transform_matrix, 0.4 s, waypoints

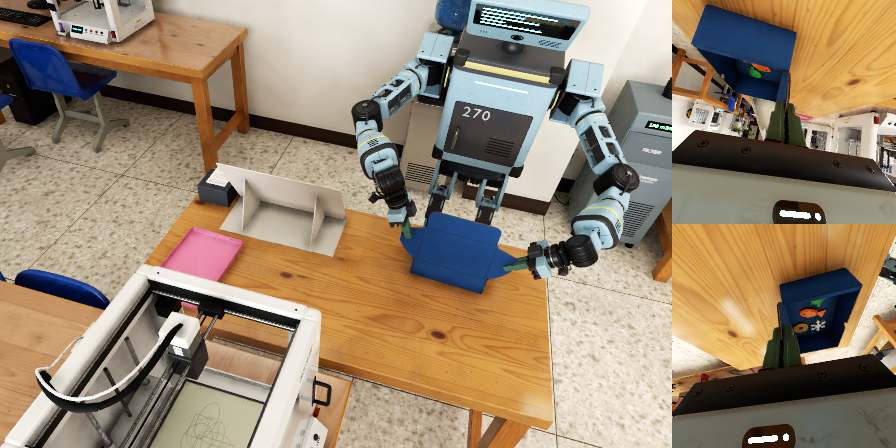R 567 -159 178, -2 41 -91, -100 0 2, 2. L 569 153 157, -1 -77 -64, 100 0 -2, 2. Base. Camera 1663 -91 1219, -70 -19 -69, -32 95 6
right matrix: -0.011 -1.000 -0.017 0.567 -0.913 0.003 0.409 -0.159 -0.409 0.020 -0.912 0.178; gripper: 0.002
left matrix: -0.015 1.000 -0.008 0.569 0.640 0.003 -0.769 0.153 -0.768 -0.016 -0.640 0.157; gripper: 0.002
base: 0.000 0.000 0.000

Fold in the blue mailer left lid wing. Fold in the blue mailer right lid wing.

right matrix: -0.293 -0.947 0.134 0.552 -0.864 0.322 0.388 -0.156 -0.410 -0.002 -0.912 0.178; gripper: 0.004
left matrix: -0.205 0.948 0.244 0.552 0.607 0.319 -0.728 0.150 -0.768 -0.001 -0.641 0.157; gripper: 0.004
